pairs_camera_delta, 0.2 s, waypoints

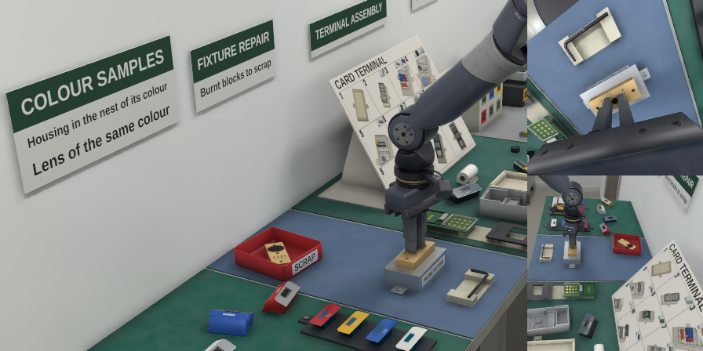R 274 124 1592, 8 93 37, -73 31 -62, 14. Base. Camera 792, -7 -93 -37

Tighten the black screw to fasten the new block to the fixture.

position x=+0 y=+0 z=+0 rotation rx=+0.5 ry=+6.0 rz=+2.4 grip=-14 | base forward=+0 left=+0 turn_left=+0.0
